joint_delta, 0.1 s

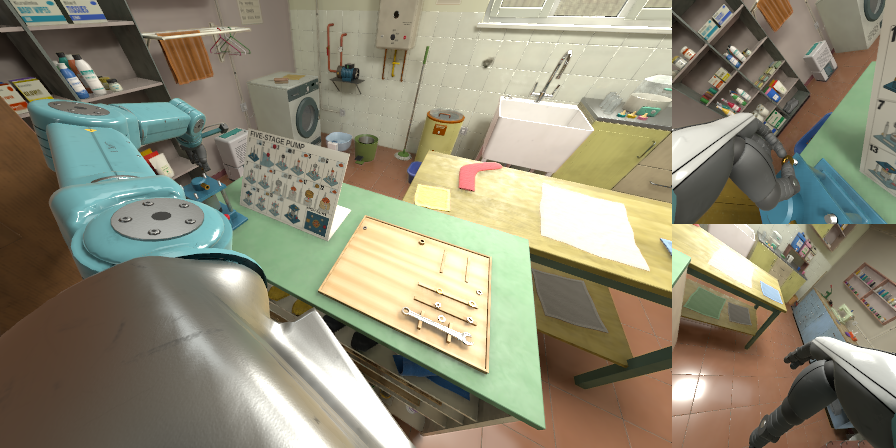R joints 94 102 -82 129 -110 69 -135, 371 -450 1142, 0 0 -100, 97 -24 0, 96, tips 15 -12 123, 21 106 124, 4 106 125. L joints 74 105 -92 57 72 -56 66, 137 869 1056, 0 -1 -100, 21 -98 1, 4, tips 18 -32 107, 18 -59 108, 6 -44 63. Torso joints 399. Base. Head 53 45. Camera 89 65 1459, 43 57 -70, 80 -60 0

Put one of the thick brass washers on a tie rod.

R500501500500500500500500 L501461462418535532484496t500494497i501507497m500500500 B500500500
